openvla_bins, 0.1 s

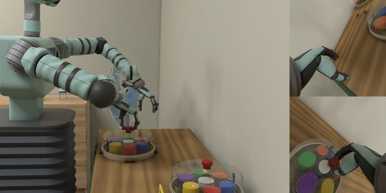R -65 128 1334, -2 98 18, 98 5 -20, 30, tips 7 16 104, 19 59 105, 4 58 105. L 13 65 1605, -2 98 17, -91 -9 40, 60, tips 13 -3 105, 17 -76 106, 3 -76 105. Base. Camera 1330, 2 -98 -18

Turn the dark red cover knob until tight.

128 127 128 128 128 128 112 128 126 128 128 131 128 128 131 128 128 128 128 128 128 128 190 128 128 128 128 128 128 128 128 128 128 128 128
